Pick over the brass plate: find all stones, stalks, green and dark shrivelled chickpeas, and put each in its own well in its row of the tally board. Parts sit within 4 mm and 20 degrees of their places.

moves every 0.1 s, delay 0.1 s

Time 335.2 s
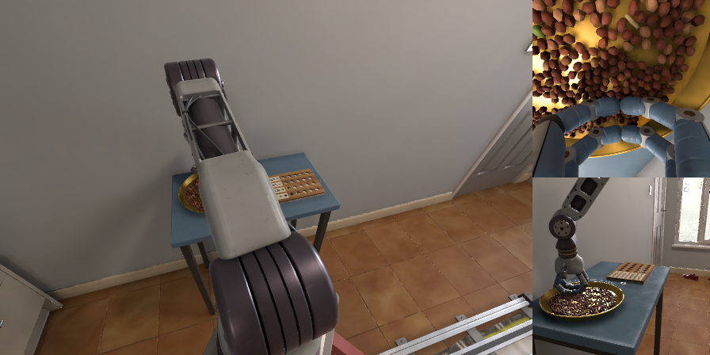C542 R451676445520597515441500581000t518492630i518507630m482506633r482494633e462547375 E431542

Rm500493495r500507495
Rt500504499i500494498
Rm500493496r500507496
hold
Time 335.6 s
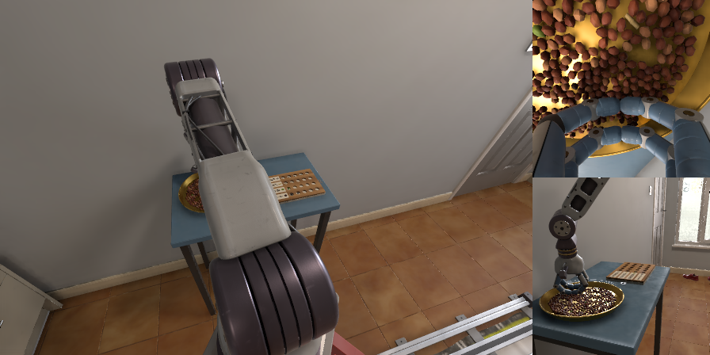C542 R451676445520597515441500581000t518493630i518507630m482506631r482494631e462547375 E431542

hold
R500499499
R500495499499500501500
R500492500
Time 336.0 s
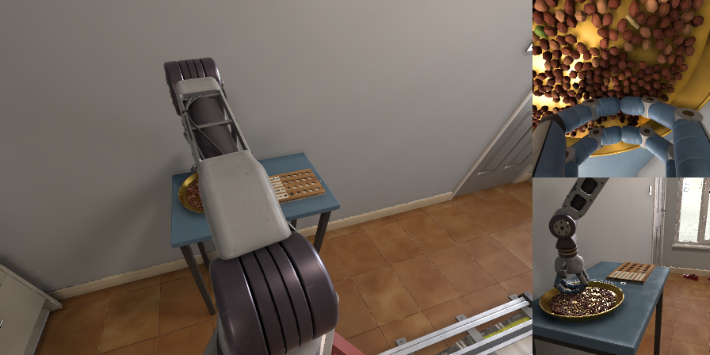C542 R451675445519597514441500581000t518493631i518507631m482506631r482494631e462546375 E431542

R501490501499500502500
R500488500498500502500
R500488500498500502500
R499493500
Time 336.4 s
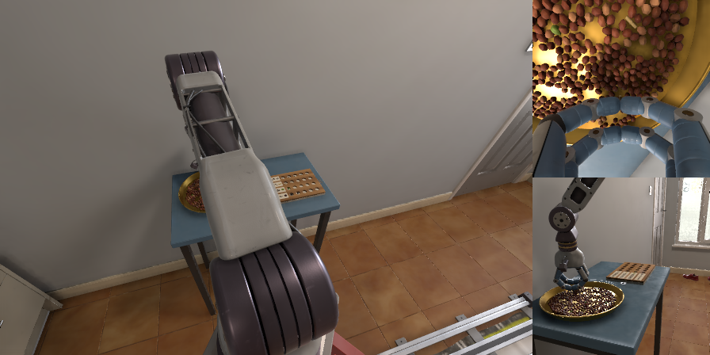C542 R451671445517598512441500581000t518493631i518506631m482506631r482494631e464543375 E431542

hold
R500500500
hold
R501500500
R508497500500501500500
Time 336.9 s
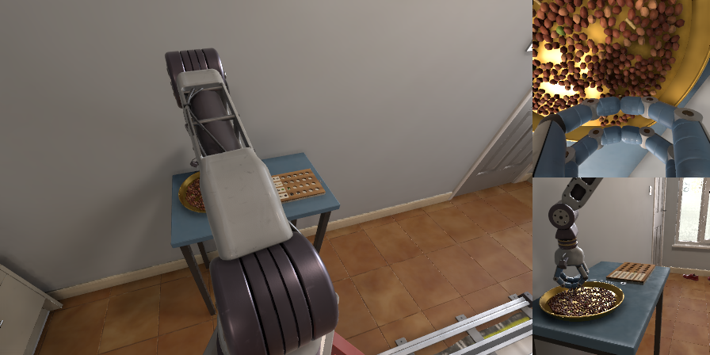C542 R451670445516598512441500581000t518493631i518506631m482506631r482494631e465542374 E431542

R517495499500503500500
R529494498500504500500
R540495498500505500500
R548495498500505500500
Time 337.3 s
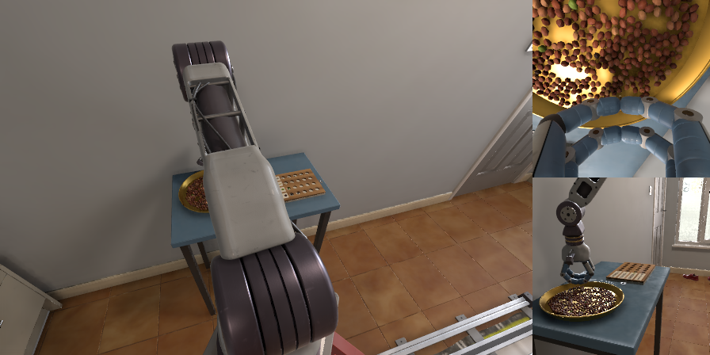C542 R460668444517598511445500583000t518493631i518506631m482506631r482494631e469539375 E431542

R552497497500506500500
R554497497500506500500
R554498497499506500500
R554499498499505500500
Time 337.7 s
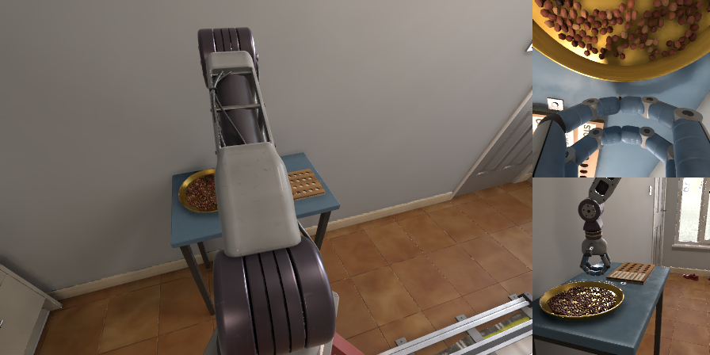C542 R483666443517598510452500588000t518493631i518506631m482506631r482494631e481533376 E431542

R554500498500505500500
R554501497500506500500
R553502497500506500500
R554503497500506500500
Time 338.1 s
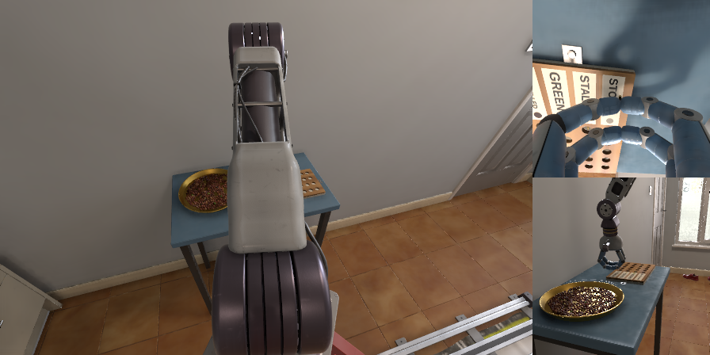C542 R504666442517598508459500591000t518493631i518506631m482506631r482494631e496531377 E431542

R554504497500506499500
R552506497500505499500
R548508498500505500500
R540510498500505500500
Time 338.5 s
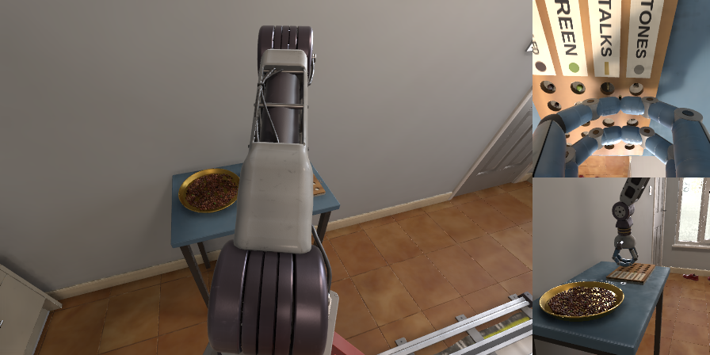C542 R530668440518598506468500595000t518493631i518506631m482506631r482494631e510532377 E431542

R530510498500504500500
R517509499
R508506500500501499500
R503504500
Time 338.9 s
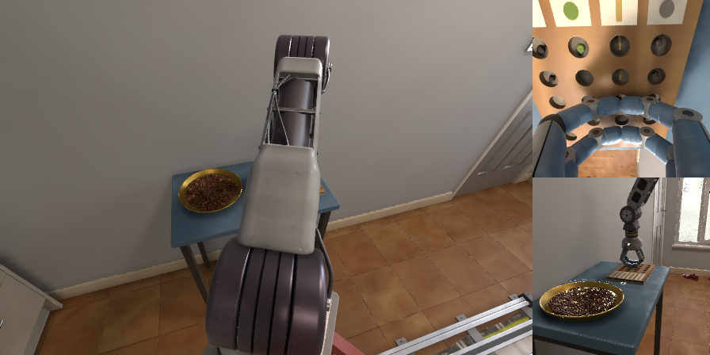C542 R541672440518598505472500596000t518493631i518507631m482506631r482494631e518536378 E431542

hold
hold
hold
Rt500502499i500497498m500496498r500504498
Rt500499500i500499500m500499500r500501500
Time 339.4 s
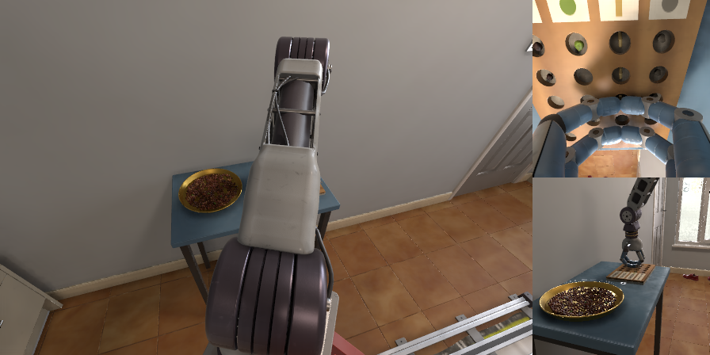C542 R541673440518598505473500596000t518493631i518507631m482506631r482494631e519537378 E431542

Ri500501500m500501500r500499500
hold
R500500500t500498500i500502500m500501499r500499499
Ri500502500m500501499r500499499
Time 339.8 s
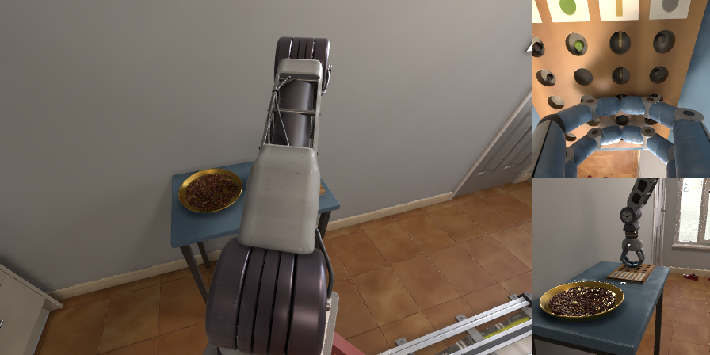C542 R541673440518598505473500596000t518492630i518507631m482507632r482493632e519537378 E431542

Rt500497501i500503500m500502500r500498500
Rt500497501
Rt500497501i500503501m500501500r500499500
Rt500497501
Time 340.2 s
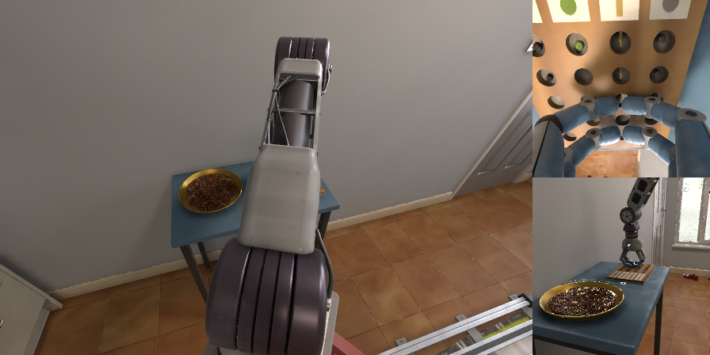C542 R541673440518598505473500596003t518490630i518509631m482509631r482491631e519537378 E431542

hold
hold
R495497499500498500500
R488494498500494500500
R477491497500489500500t500501500m500501500r500499500
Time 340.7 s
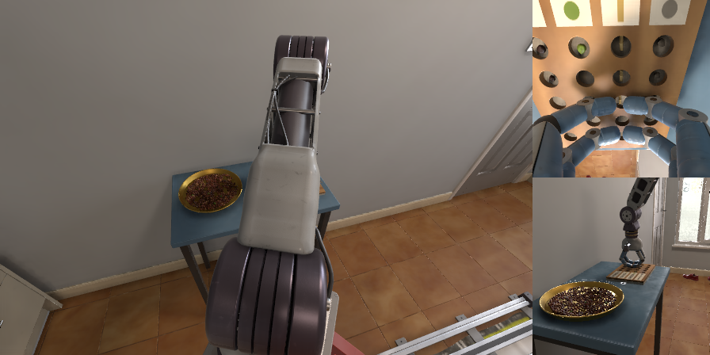C542 R540672439518598506471500596007t518488631i518510631m482509631r482491631e518537378 E431542

R468490495500486500500t500503500
R459491492500485500500i500500499
R452493490500484500500
R449495490500484500500
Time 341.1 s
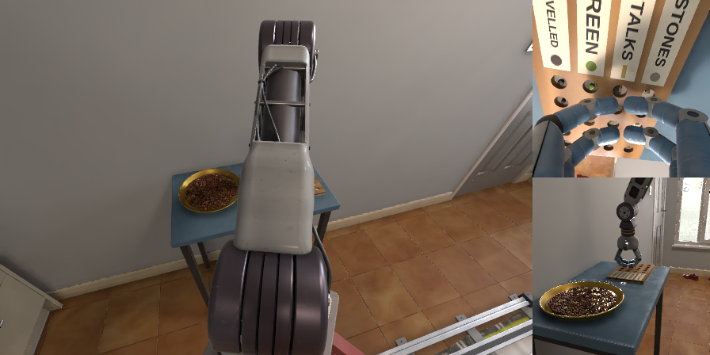C542 R527668437517598509454500589005t518490631i518510631m482510631r482490631e511530376 E431542

R448496490500484500500
R448497489500484500500
R448497490500485501500
R449499489500485501500
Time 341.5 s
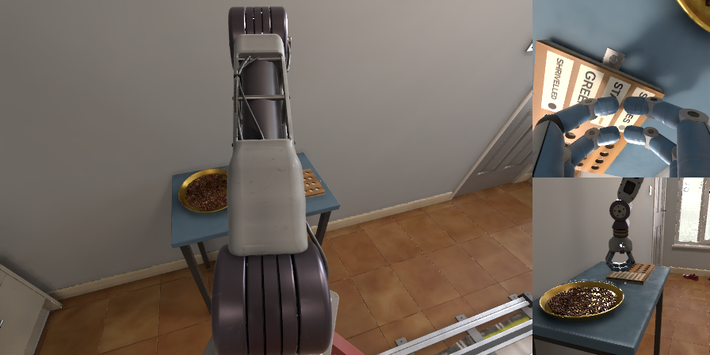C542 R502666432514598514431500573004t518491631i518510630m482510631r482490631e497525374 E431542

R448500489500484500500
R448500489500484500500
R448501489500484500500
R448501489500484500500
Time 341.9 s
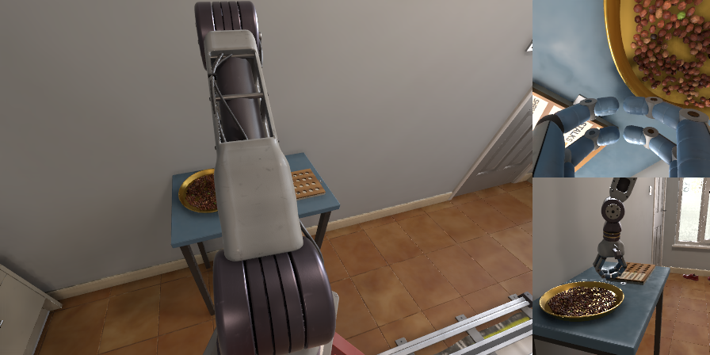C542 R479666428511598517416500554004t518491631i518510630m482510631r482490631e483523371 E431542

R448502489500484501500
R448503488500484501500
R449504488500485500500
R454505490500487500500
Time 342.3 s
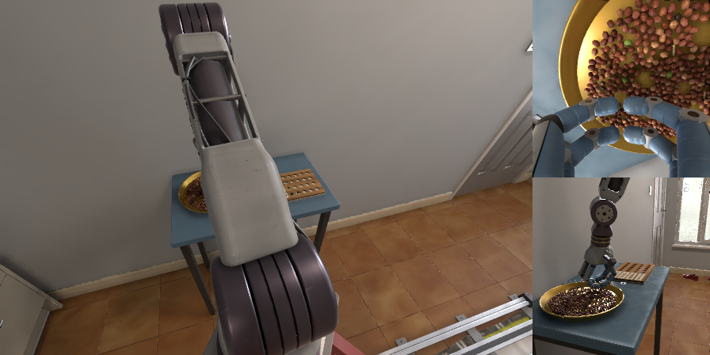C542 R459667424507598519406500535004t518491631i518510630m482510631r482490631e470523368 E431542

R461506492499490500500
R472507493499494501500
R482507495500496501500
R491503498
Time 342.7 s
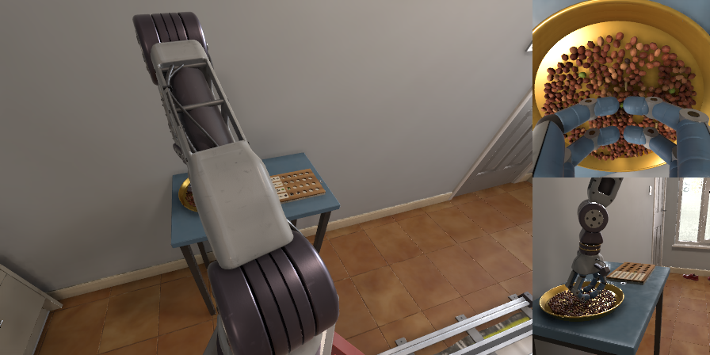C542 R441670420504598519402500520004t518491631i518510630m482510631r482490631e460526365 E431542

hold
hold
hold
R501506500500499500500
R501511499500498500500
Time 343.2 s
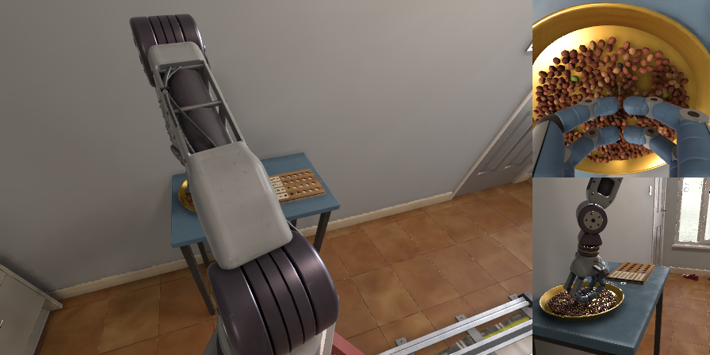C542 R439670419503598519402500519004t518491631i518510630m482510631r482490631e458527365 E431542

R501511499499498500500
R501509499
R500507500500499500500
R500506500
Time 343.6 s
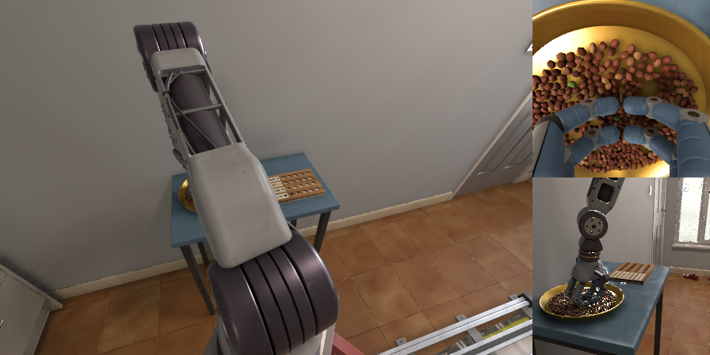C542 R439674419503598519401500517004t518491631i518510630m482510631r482490631e458530366 E431542

R500505500
R500504500t500499500i500500501
Ri500500501
hold
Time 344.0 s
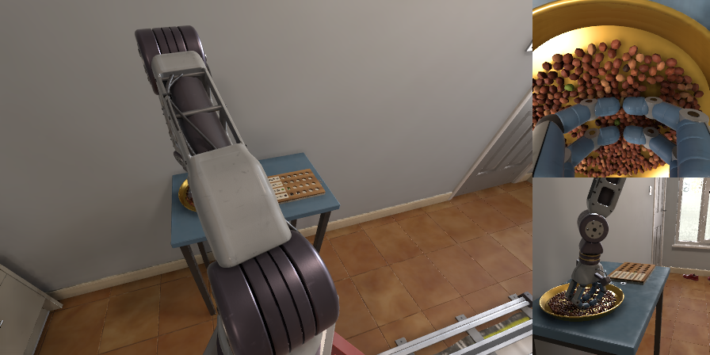C542 R439676419503598519401500516003t518491630i518510630m482510631r482490631e457531367 E431542

hold
hold
Rt500498502i500501502
hold
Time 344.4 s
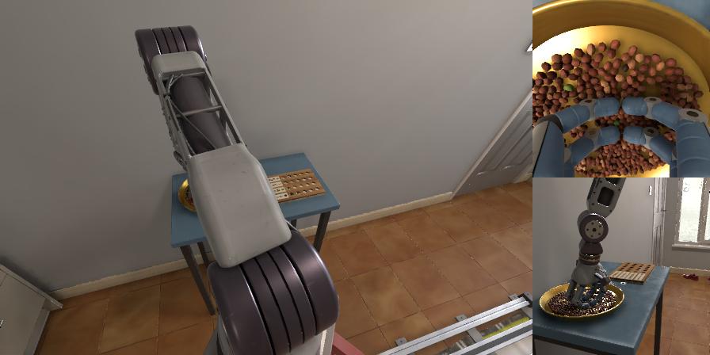C542 R439676419503598519401500516002t518491630i518509630m482510631r482490631e457531367 E431542

hold
Rm500499500r500501500
Rt500503501i500497501m500495499r500505499
Rt500504501i500496501m500494500
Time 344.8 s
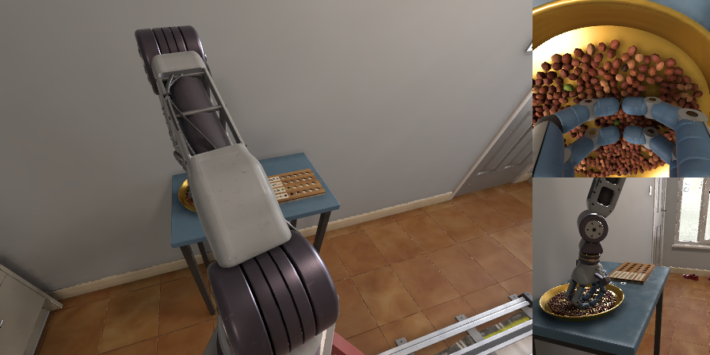C542 R439676419503598519401500516002t518491630i518509630m482510631r482490631e457531367 E431542

Ri500496501r500505500
Rt500498501i500501501m500495500r500505500
Ri500501500m500494499r500506499
Rt500499500i500499500m500496498r500504499
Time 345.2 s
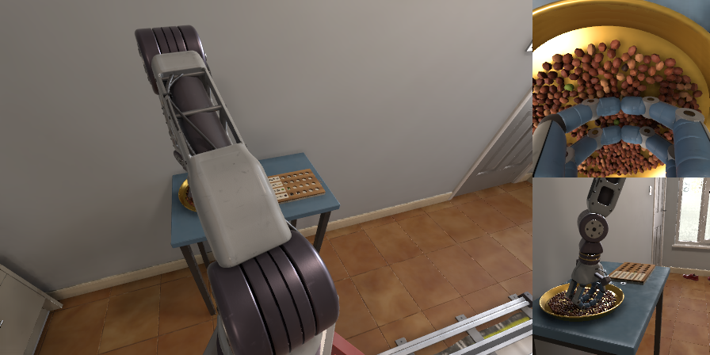C542 R439676419503598519401500516000t518493631i518507631m482506632r482493632e458531367 E431542

Rt500502500i500496499m500495496r500505497
Rt500503499i500494498m500493494r500507495
hold
hold
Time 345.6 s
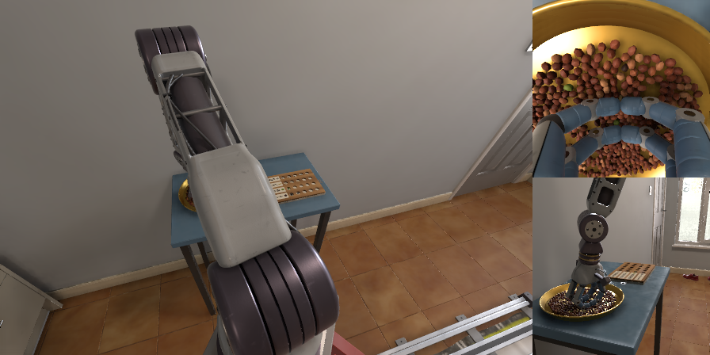C542 R439676419503598519401500516000t518492630i518507630m482506632r482494632e457531367 E431542

R500499500m500493496
R500496500
R500492500
R500489500
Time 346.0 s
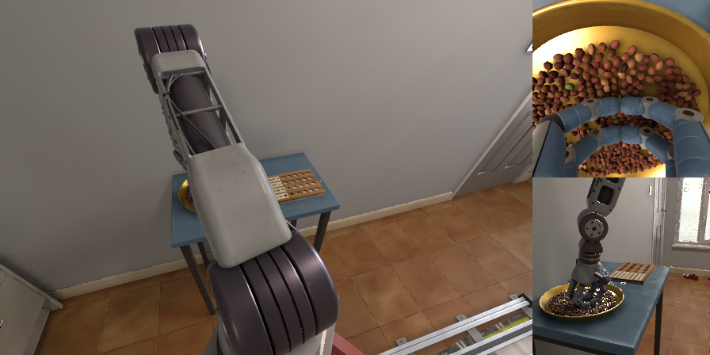C542 R439675419503598519401500516000t518492630i518506630m482506631r482494631e458530366 E431542

R500488500
R500488500
hold
R500497500
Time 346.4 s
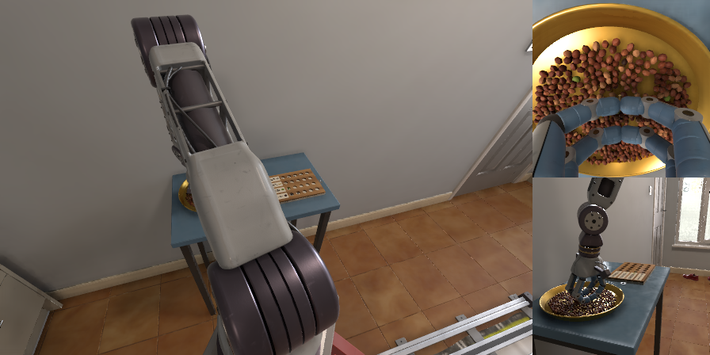C542 R439670419503598519401500516000t518492630i518506631m482506631r482494631e458527365 E431542

hold
hold
R508498503500503500500
R518496505500506500500
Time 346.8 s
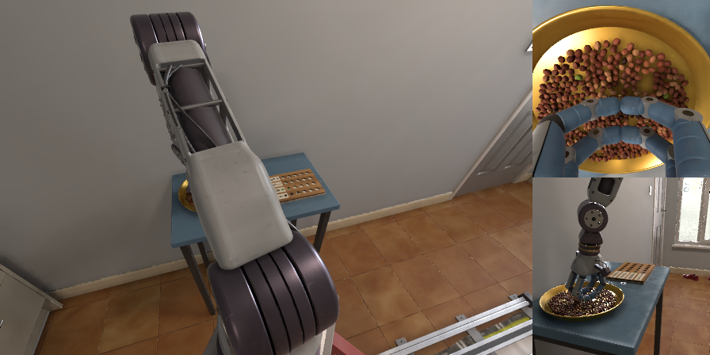C542 R439670419503598519401500516000t518492630i518506631m482506631r482494631e459526364 E431542

R529494507500510500500
R537495508500513500500
R545496510500514499500
R550496512500514499500
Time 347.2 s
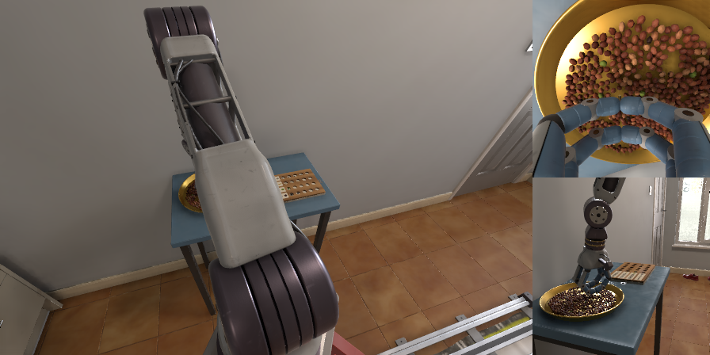C542 R449668421505598518404500527000t518492630i518506631m482506631r482494631e465524366 E431542

R552496512500515500500
R552497512500515500500
R551498512500515500500
R551499512500515500500
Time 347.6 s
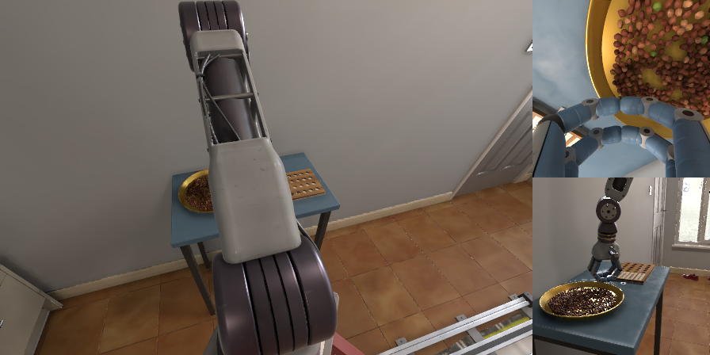C542 R471666426509598517412500547000t518492630i518506631m482506631r482494631e479522370 E431542

R551499511500514499500
R551500511500514499500
R551500511500515500500
R551501512501515500500
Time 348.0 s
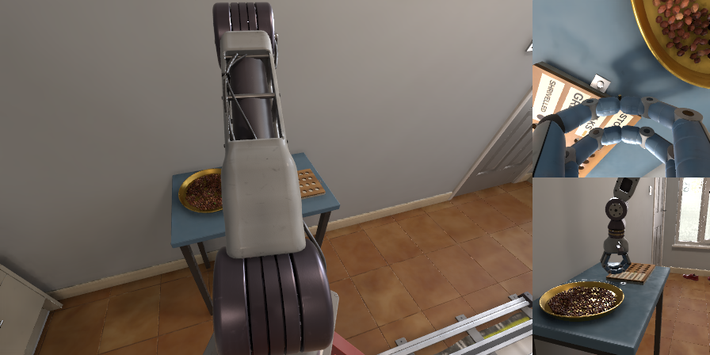C542 R496666431513598514426500568000t518492630i518506631m482506631r482494631e492523373 E431542

R551501511500515499500
R551502511500515499500
R551503511500514500500
R550504511500514500500
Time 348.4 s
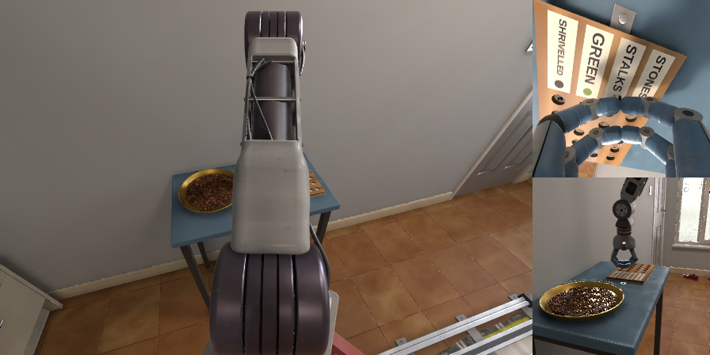C542 R519666436516598511444500583000t518492630i518506631m482506631r482494631e506527375 E431542

R548506510500515499500
R546507510501514499500
R538509508501512500500
R528509505500509500500
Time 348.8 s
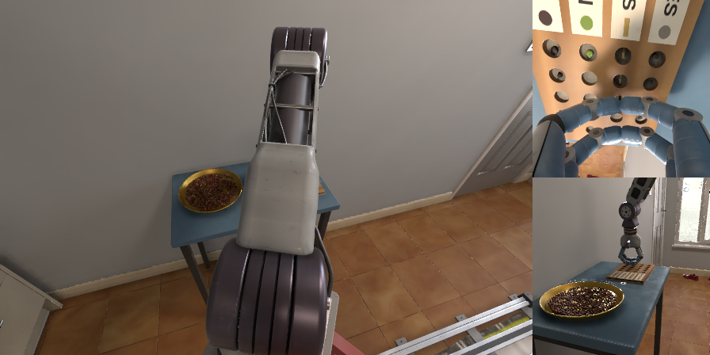C542 R540669440518598507463500593000t518492630i518506631m482506631r482494631e518534377 E431542

R516508503500506499500
R508506502500503499500
hold
R501500500
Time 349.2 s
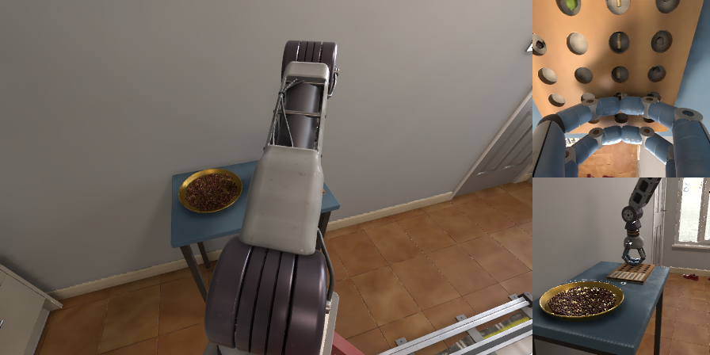C542 R549672442519598505473500596000t518492630i518506631m482506631r482494631e523539378 E431542

hold
hold
Ri500496498m500494497r500505497
Rt500501499i500499499m500498499r500502499
